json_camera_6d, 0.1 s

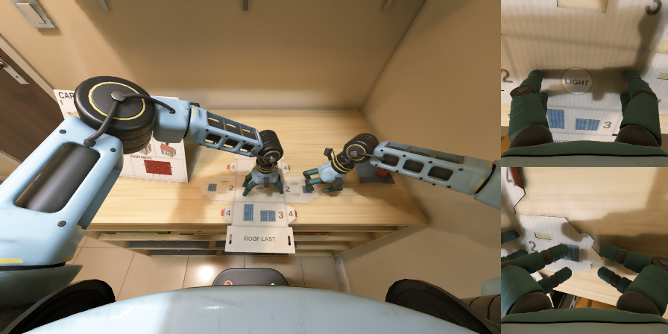R 237 75 617, -26 57 78, 97 15 21, 35, tips 19 -26 110, 19 25 110, -19 26 110, -19 -26 110. L 45 77 614, 0 58 81, 100 -5 4, 112, tips 18 65 132, 19 -66 132, -19 -67 131, -19 66 131. Base. Head 0 54. Camera 555, 0 -59 -81
{"right": {"position": [0.237, 0.075, 0.617], "rotation": [0.000, -0.807, 0.590, 0.966, 0.152, 0.207], "gripper": 0.035, "thumb": [0.019, -0.026, 0.110], "index": [0.019, 0.025, 0.110], "middle": [-0.019, 0.026, 0.110], "ring": [-0.019, -0.026, 0.110]}, "left": {"position": [0.045, 0.077, 0.614], "rotation": [-0.068, -0.811, 0.581, 0.998, -0.054, 0.041], "gripper": 0.112, "thumb": [0.018, 0.065, 0.132], "index": [0.019, -0.066, 0.132], "middle": [-0.019, -0.067, 0.131], "ring": [-0.019, 0.066, 0.131]}, "base": [0.000, 0.000, 0.000], "head": [-0.001, 0.941]}

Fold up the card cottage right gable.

{"right": {"position": [0.238, 0.075, 0.618], "rotation": [0.000, -0.807, 0.591, 0.966, 0.152, 0.208], "gripper": 0.035, "thumb": [0.019, -0.026, 0.110], "index": [0.019, 0.025, 0.110], "middle": [-0.019, 0.026, 0.110], "ring": [-0.019, -0.026, 0.110]}, "left": {"position": [0.047, 0.083, 0.620], "rotation": [-0.075, -0.807, 0.586, 0.997, -0.058, 0.048], "gripper": 0.112, "thumb": [0.019, 0.067, 0.131], "index": [0.019, -0.060, 0.134], "middle": [-0.019, -0.060, 0.134], "ring": [-0.019, 0.070, 0.130]}, "base": [0.000, 0.000, 0.000], "head": [-0.001, 0.941]}
